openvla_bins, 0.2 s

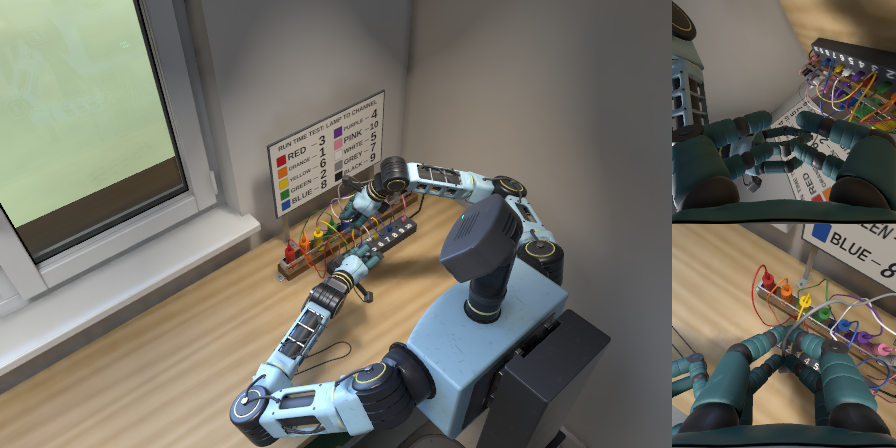R 35 -13 1525, -49 49 72, 30 -68 67, 0, tips 19 -3 132, 19 8 132, -19 7 131, -19 -9 131. L 83 66 1462, 47 -51 72, -60 41 69, 20, tips 19 18 110, 19 -18 109, -19 -18 109, -19 18 109. Base. Camera 1294, -2 -71 -70

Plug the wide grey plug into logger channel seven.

133 110 156 136 125 161 1 128 128 128 128 128 128 128 128 128 128 128 128 122 134 124 126 121 134 46 128 128 128 128 128 128 128 128 128 128 128 128 128 128 128
